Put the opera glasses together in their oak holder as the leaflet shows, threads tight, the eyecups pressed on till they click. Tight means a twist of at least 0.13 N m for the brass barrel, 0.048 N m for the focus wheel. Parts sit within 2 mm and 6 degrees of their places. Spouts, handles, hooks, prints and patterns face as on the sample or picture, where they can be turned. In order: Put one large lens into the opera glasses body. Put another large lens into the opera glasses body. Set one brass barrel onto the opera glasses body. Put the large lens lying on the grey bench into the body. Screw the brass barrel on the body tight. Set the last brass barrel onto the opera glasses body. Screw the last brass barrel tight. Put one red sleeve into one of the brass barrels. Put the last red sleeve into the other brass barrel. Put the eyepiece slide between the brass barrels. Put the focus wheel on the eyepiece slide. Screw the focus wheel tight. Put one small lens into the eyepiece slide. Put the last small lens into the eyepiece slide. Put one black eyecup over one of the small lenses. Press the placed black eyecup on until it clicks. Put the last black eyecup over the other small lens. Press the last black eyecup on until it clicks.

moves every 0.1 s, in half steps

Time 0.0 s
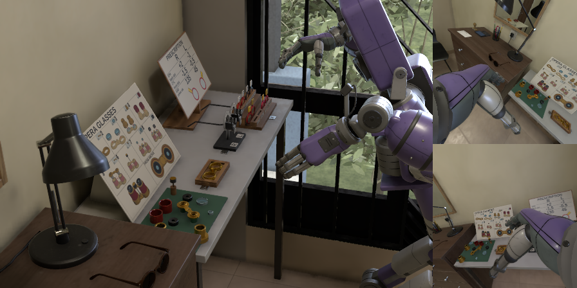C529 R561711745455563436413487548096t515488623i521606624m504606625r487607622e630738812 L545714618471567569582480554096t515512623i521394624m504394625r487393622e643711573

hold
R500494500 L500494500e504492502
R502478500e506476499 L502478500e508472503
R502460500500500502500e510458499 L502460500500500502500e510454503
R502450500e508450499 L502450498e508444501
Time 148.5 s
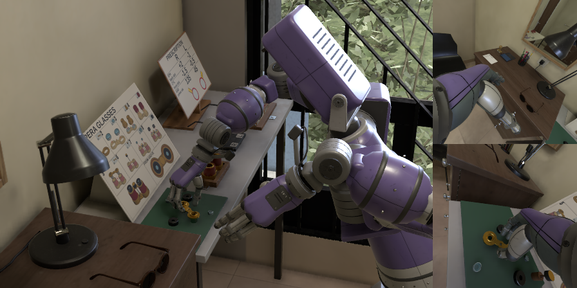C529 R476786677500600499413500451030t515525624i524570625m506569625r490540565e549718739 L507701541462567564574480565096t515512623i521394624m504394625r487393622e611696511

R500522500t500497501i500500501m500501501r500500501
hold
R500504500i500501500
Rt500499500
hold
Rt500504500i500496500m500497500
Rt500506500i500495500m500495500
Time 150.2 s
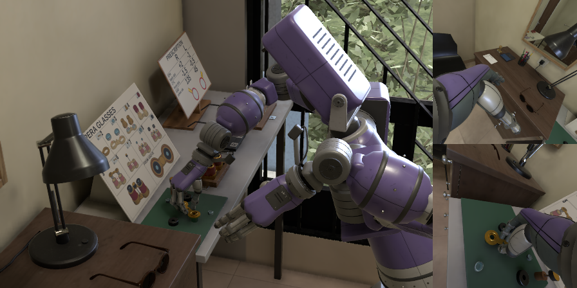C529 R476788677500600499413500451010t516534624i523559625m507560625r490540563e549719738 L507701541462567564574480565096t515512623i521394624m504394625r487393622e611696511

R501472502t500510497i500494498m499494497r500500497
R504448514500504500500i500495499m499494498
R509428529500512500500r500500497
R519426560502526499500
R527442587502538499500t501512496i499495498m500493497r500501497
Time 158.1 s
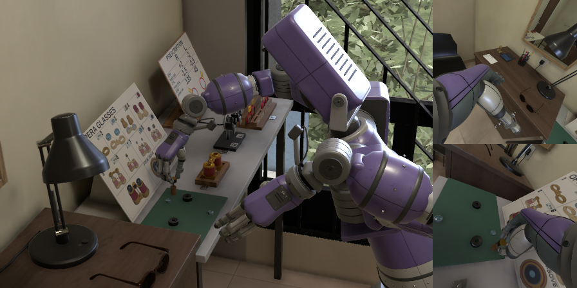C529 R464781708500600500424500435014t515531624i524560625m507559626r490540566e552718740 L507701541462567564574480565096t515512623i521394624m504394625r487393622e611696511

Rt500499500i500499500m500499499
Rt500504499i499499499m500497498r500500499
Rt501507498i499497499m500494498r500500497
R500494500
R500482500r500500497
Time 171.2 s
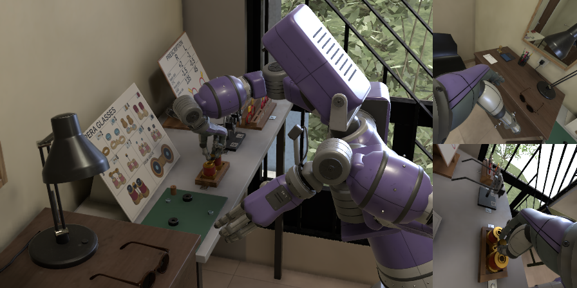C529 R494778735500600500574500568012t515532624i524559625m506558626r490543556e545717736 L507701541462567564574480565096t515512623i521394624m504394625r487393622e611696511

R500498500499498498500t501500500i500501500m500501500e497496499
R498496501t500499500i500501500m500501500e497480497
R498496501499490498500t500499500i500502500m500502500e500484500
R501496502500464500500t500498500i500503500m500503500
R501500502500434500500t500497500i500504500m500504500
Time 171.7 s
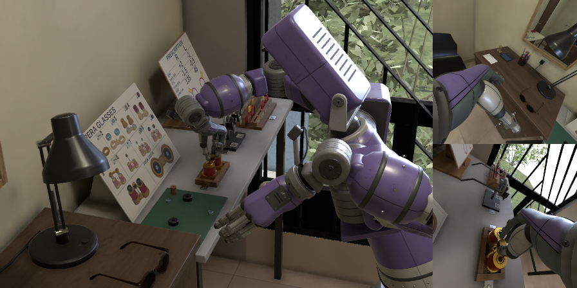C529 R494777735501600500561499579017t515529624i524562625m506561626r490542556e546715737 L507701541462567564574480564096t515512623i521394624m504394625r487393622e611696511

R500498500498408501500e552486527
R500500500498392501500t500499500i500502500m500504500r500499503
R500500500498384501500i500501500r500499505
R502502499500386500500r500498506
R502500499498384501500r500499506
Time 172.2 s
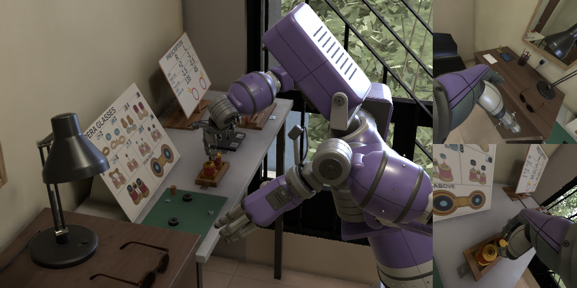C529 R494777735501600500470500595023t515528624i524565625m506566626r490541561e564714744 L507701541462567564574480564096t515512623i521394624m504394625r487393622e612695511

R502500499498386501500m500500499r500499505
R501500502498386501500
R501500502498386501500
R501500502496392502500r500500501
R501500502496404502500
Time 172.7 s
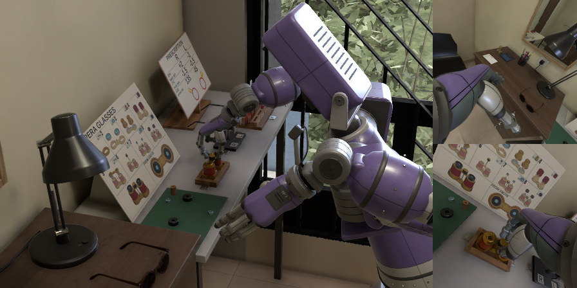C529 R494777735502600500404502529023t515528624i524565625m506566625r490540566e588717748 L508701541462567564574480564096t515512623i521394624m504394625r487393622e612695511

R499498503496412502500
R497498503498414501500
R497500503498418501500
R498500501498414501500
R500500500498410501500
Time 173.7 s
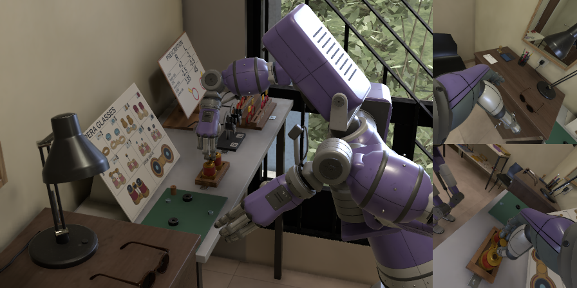C529 R494777735500600499485500401023t515528624i524565625m506566625r490540566e566716745 L507701542462567564574480565096t515512623i521394624m504394625r487393622e612695511

R499500498500392500500
R502502499501412497500e417500463
R502500499501448497500
R500500500502480499500
hold
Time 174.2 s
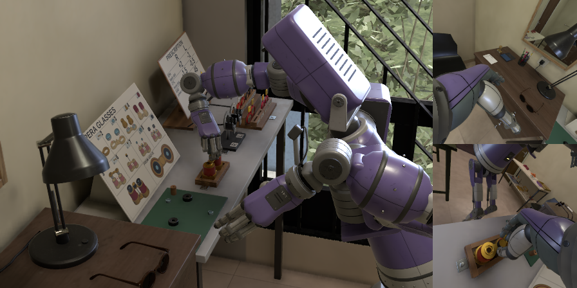C529 R494777735501600499535499406023t515528624i524565625m506566625r490540566e549716738 L507701541462567564574480565096t515512623i521394624m504394625r487393622e612696511

hold
Rt500504500i500496500m500497500
R500502500t500505500i500495500m500496500
R500502500500502500500t500505500i500495500m500496500
R500502500501504502500t500505500i500495500m500496500
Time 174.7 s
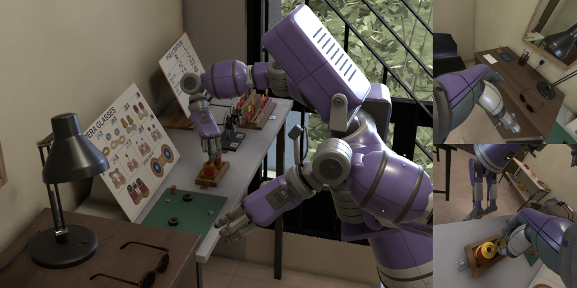C529 R494777735501600500534500406015t515532625i524561626m506562625r490540566e549716738 L507701541462567564574480565096t515512623i521394624m504394625r487393622e612696511

R502500499500512500500t500499500i500494500m500496500
R502500499500538500500i500499500m500496501
R501502502502568499500m500495500
R501504502502594499500t500506499i499497499m500500499
R501502502500606500500t501511497i499493498m500499498r500500498
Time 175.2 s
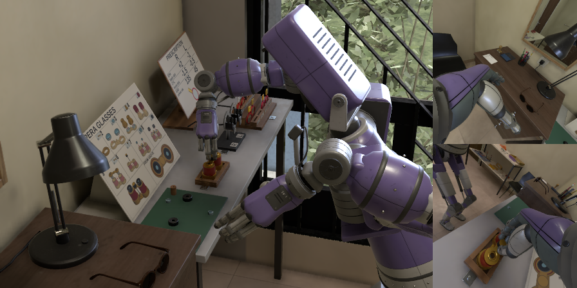C529 R494777735501600501483501401013t515531625i524558626m506559625r490540566e560716743 L507701541462567564574480564096t515512623i521394624m504394625r487393622e612696511

R502502504501610502500t501514496i498492497m500497497r500500497
R501502502501612502500m500495498
R501502502501612502500i498492498m500494498r500500497
R501504502501612502500r500500497
R501504502501612502500
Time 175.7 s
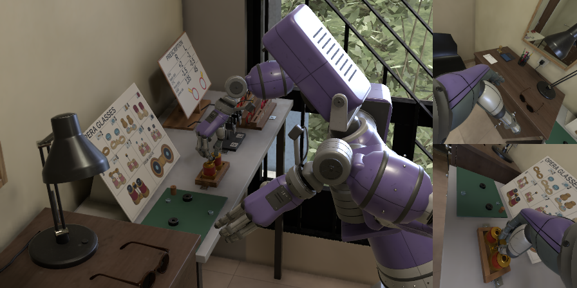C529 R494778735502600501409502458011t514533624i524558626m507559625r490540561e585717748 L507701541462567564574480564096t515512623i521394624m504394625r487393622e612696511

R503504501503608503500r500500497
R503504501503608501500
R500504500500612500500r500501497
R498504501499614503500
R498504501501614502500
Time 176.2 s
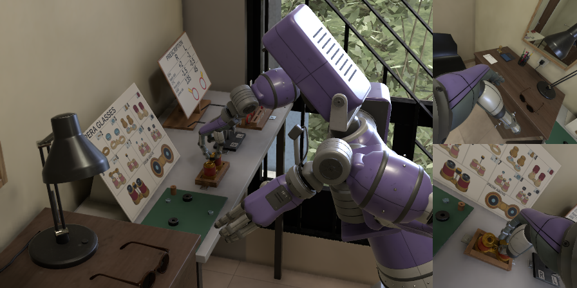C529 R494778735500600499414501551011t514533624i524558626m507559625r490541557e587717748 L507701541462567564574480565096t515512623i521394624m504394625r487393622e612696511

R501504502503612501500t503512497r500501499
R501504502504614498500
R499502503502612499500
R500502500501612497500r500501499
R500502500501612497500
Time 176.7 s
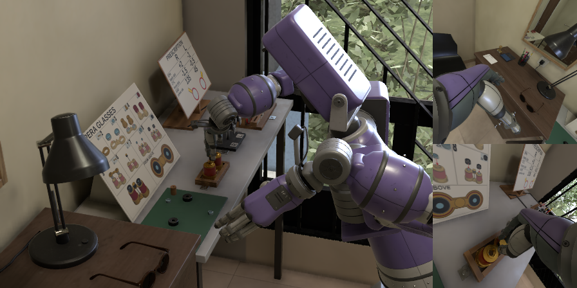C529 R494778735499600499494501600011t515532625i524557626m507559625r490542556e565719745 L507701541462567564574480565096t515512623i521394624m504394625r487393622e612696511

R500504500503612497500
R500502500503612497500
R500502500501606497500
R500502500501588497500
R500500500502550499500
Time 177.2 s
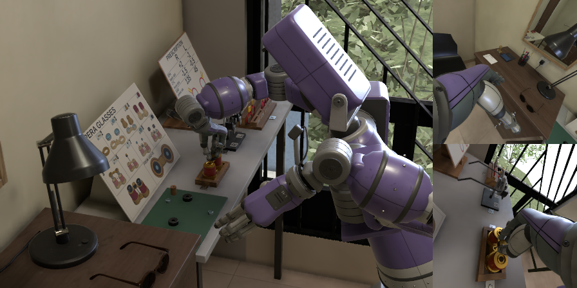C529 R494778735500600500572500569011t515532625i524557626m507559625r490543556e547719737 L507701541462567564574480565096t515512623i521394624m504394625r487393622e612696511

hold
R500502500
Rt502509498i499495498m499497499
R500500500t501505499i499497499m500498499
Rt500501500i500499500m500499500
R500500500500498500500t500499500i500501500m501501500e497488499
R500498500t500499500i500501500m500501500e497484499
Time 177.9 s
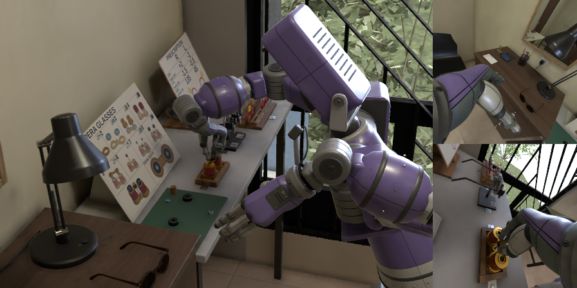C529 R494778735500600500573500568013t515531625i524558626m506559625r490543556e545717736 L507701541462567564574480565096t515512623i521394624m504394625r487393622e612696511

R498498501500486500500t500498500i500502500m500502500e503482501
R498498501499458498500t500498500i500502500m500503500
R500498500500428500500t500496499i499508499m500506499r500499503
R502502499500404500500t500498499i499506499m500506499r500499505
R500500500498390501500m500503500r500499505
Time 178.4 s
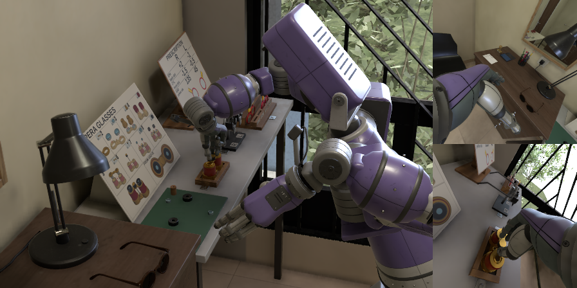C529 R494777735500600500537500593023t514527624i523565626m507565625r490542559e552715740 L507701541462567564574480564096t515512623i521394624m504394625r487393622e612695511

R500500500498384501500t501501500m500500501r500499506
R500500500500382500500r500499505e602500534
R502500499500386500500i500499500r500499504
R502500499498382501500
R501498502498382501500
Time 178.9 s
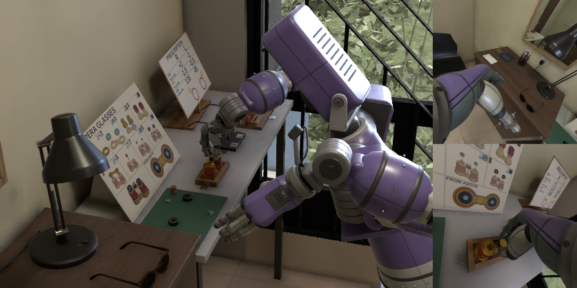C529 R494777735501600500440501580023t515528624i523565625m507566626r490540566e576716747 L507701541462567564574480564096t515512623i521394624m504394625r487393622e612696511

R501500502498388501500
R499500503498400501500
R499500503498406501500
R499498503498414501500
R499498503498416501500
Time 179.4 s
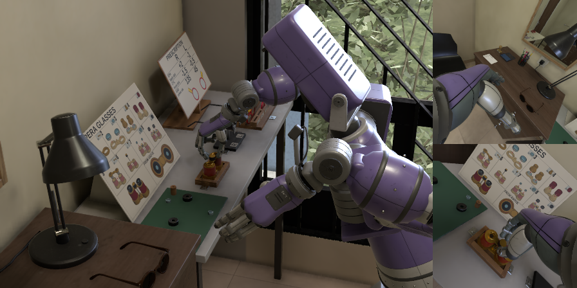C529 R494777735501600501400501503022t515528624i523565625m507566626r490540566e590717747 L507701541462567564574480564096t515512623i521394624m504394625r487393622e612696511

R499500503498418501500
R499500503498414501500
R498500501498412501500e453492502
R499500498498406501500
R497498499500396500500
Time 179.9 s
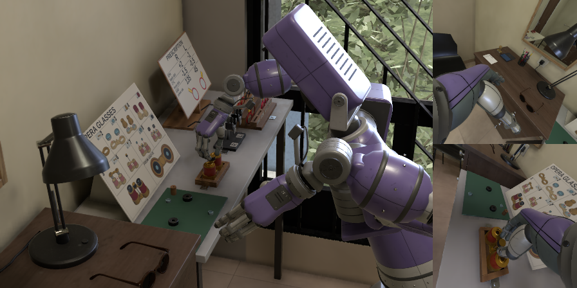C529 R494777735501600500426501433022t515528624i523565625m507566626r490540566e581716747 L507701541462567564574480565096t515512623i521394624m504394625r487393622e612695511

R499500498500386500500e398494485
R499500498498384501500
R500498500500386500500
R499500498500394500500e396498462
R499500498502414499500
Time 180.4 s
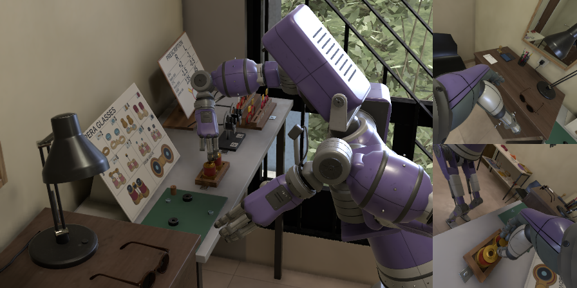C529 R494777735500600499514499401022t515528624i523565625m507566626r490540566e555716741 L507701542462567564574480565096t515512623i521394624m504394625r487393622e612696511

R500500500501452497500
R503502501501482497500
hold
hold
Rt500504500i500496500m500495500
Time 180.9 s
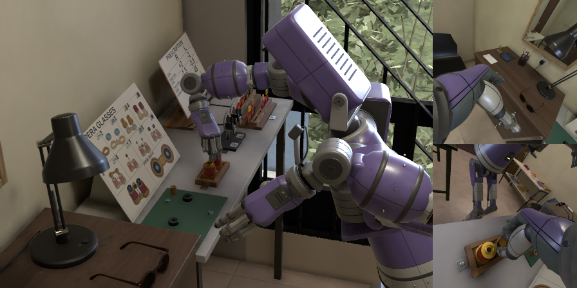C529 R494777735500600499535499406022t515528624i523565625m507566626r490540566e549716738 L507701542462567564574480565096t515512623i521394624m504394625r487393622e612695511

R500502500503502501500i500495500
Rt500504500i500495500m500494500
R501500502502504499500t500504500i500495500m500494500
R500500500500516500500t500499500i500499500m500494500
R500502500500542500500t500503499i500498499m500498498
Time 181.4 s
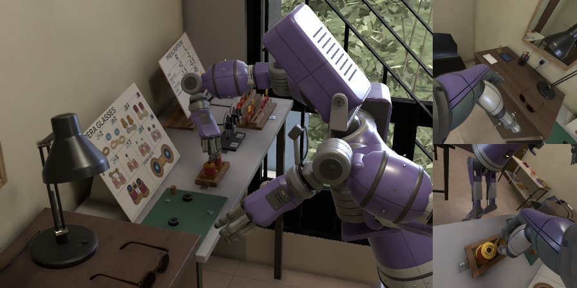C529 R494777735500600501531501405013t515531625i524560626m507559627r490540566e551716739 L507701541462567564574480565096t515512623i521394624m504394625r487393622e612695511

R501504502500570500500t501509497i499496498m499497497r500500498
R502504504500594500500t501514496i499494498m499496497r500500497
R501502502499600503500
R502500499499580503500m500494498r500500497
R500502500498560501500t502511497r500500497
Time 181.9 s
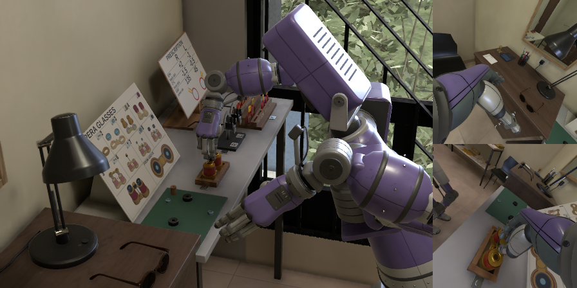C529 R494778735500600501461501408011t515534624i523560625m506559625r490540562e570717746 L508701541462567564574480564096t515512623i521394624m504394625r487393622e612695511

R500502500500548500500
R500502500500546500500r500500497
R500504500501546502500
R500504500498544501500
R500502500500544500500r500501498
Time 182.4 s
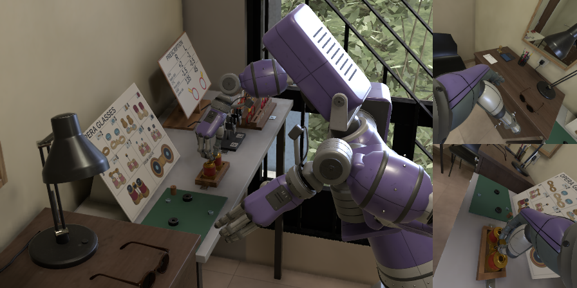C529 R494778735500600501428501431011t515533624i523559625m506559625r490540558e581717747 L508701541462567564574480564096t515512623i521394624m504394625r487393622e612695511

R500502500500546500500
R500502500501546502500
R500504500501544502500r500501499
R500504500500544500500
R500502500500544500500
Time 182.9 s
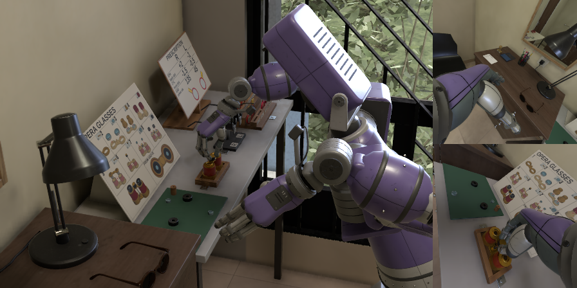C529 R494778735500600501407501464011t515533624i523559625m506559625r490542556e588717748 L508701541462567564574480564096t515512623i521394624m504394625r487393622e612695511

R500502500500546500500r499501499
R500502500500546500500
R500502500500546500500
R500504500500546500500
R500504500500546500500
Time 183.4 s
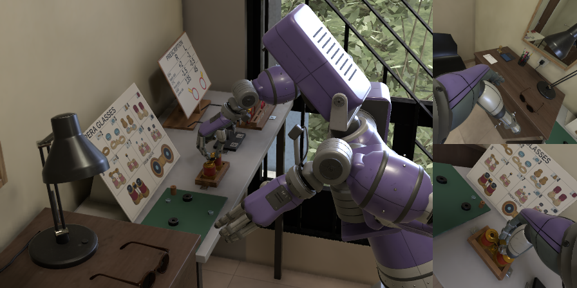C529 R494778735500600501400500500011t514533624i523559625m506559625r489543555e591717747 L507701541462567564574480565096t515512623i521394624m504394625r487393622e612695511

R500502500500542500500
R500502500500536500500
R499502503500526500500t506511497
R499504503500514500500
hold
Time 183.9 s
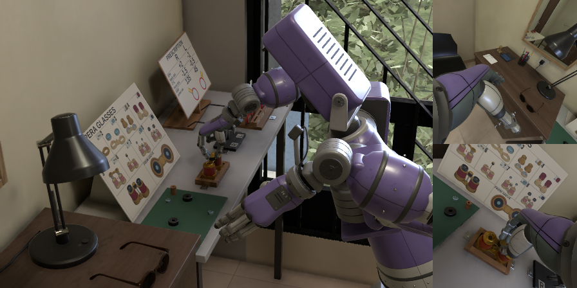C529 R494778735500600501405500530011t512533624i524558625m506560626r489543555e589717748 L507701541462567564574480565096t515512623i521394624m504394625r487393622e612695511

Rt508512497m499493497
hold
R500500500t506508498i499497499m500495498
Rt501502500i500499500m500499500
Rt500499500i500501500m500501500
R501500502t500499500i500502500m500502500
R501498502t501498500i500503500m500502500
Rt501498500i500503500m500503500
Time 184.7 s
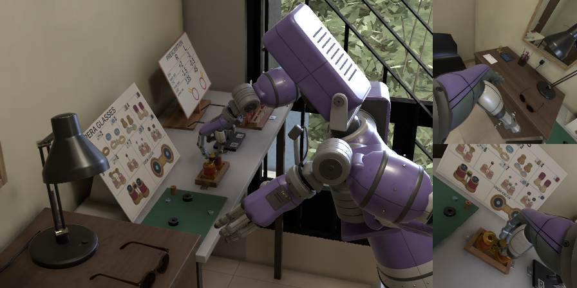C529 R494778735500600501405500530015t511531624i524561625m506561626r489543555e589717748 L507701541462567564574480565096t515512623i521394624m504394625r487393622e612695511

Rt500497500i500503500m500503500
Rt501498500i500503500m500504500r500499503
Rt502499500r501498506
R500498500i500502500r501498508
R500490500t502500500
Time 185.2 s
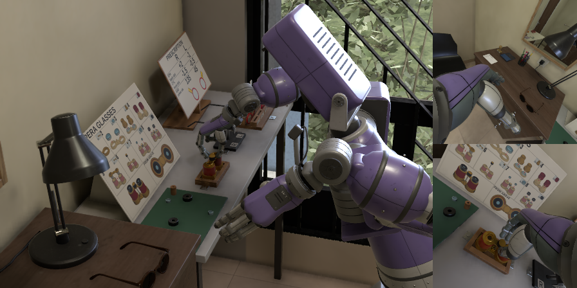C529 R494777735500600501405500530022t513529624i524565625m506566626r490541562e589717748 L507701541462567564574480565096t515512623i521394624m504394625r487393622e612695511

R497478495m500500499r500499504
R490462478
R484454461r500500502
R480454452
R481460454
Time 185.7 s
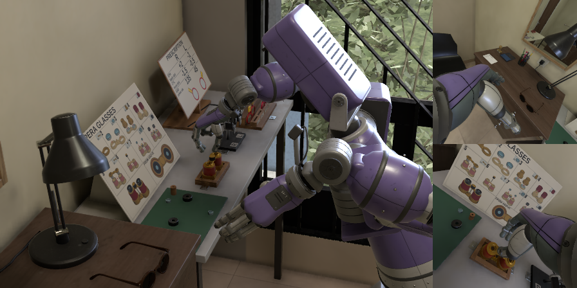C529 R491767727500600501405500530022t514529624i524565625m506566625r490540566e586716748 L507701541462567564574480565096t515512623i521394624m504394625r487393622e612695511

R486478465
R492492477
hold
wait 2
Rt501499500i500501500
Rt500493502i499508502m500494497
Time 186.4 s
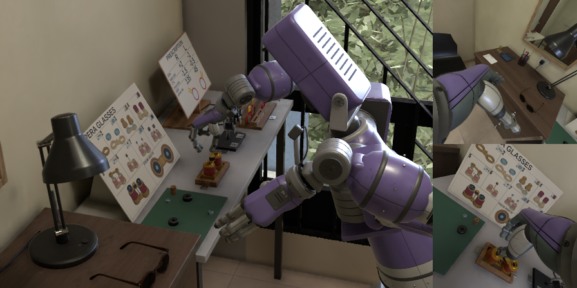C529 R489765723500600501405500530022t515529624i524565625m506566625r490540566e582716747 L507701541462567564574480565096t515512623i521394624m504394625r487393622e612695511

Rt500480503i497522503m499483483
Rt500468501i496531501m499477464
Rt500467497i493530496m500486459
Rt501478496i494519495m501494471
hold
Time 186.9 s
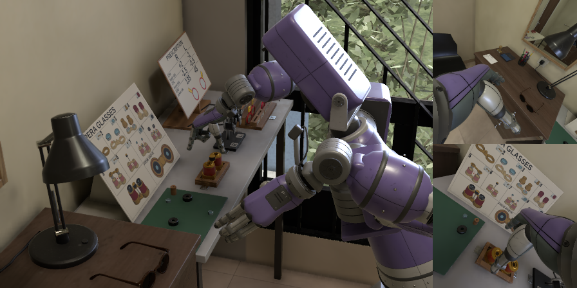C529 R489765723500600501405500530065t515491624i517600626m506543581r490540566e582716747 L507701541462567564574480565096t515512623i521394624m504394625r487393622e612695511

Rm500500495
Rm500501496
R499500498t500504501i500496500
R500498491502496499500t500509501i500491500
R501498482505488497500t500513501i500490500
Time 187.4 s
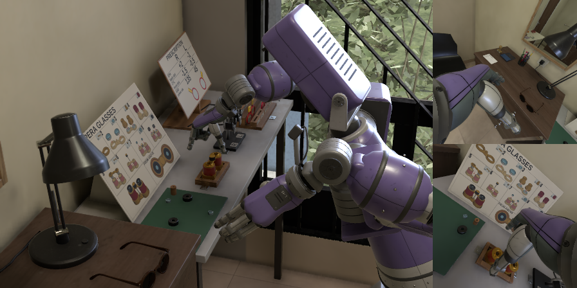C529 R489765723500600501404500530063t515492624i516597626m506543574r490540566e581716747 L507701542462567564574480565096t515512623i521394624m504394625r487393622e612695511

R500504467512478497500t500512499
R500514452516468497500t500511494i500492490
R501524436522460496500t500511487i500488483
R502532424525454497500t500511484i500489484
R504536419527450501500t501510488i501491491e457502493
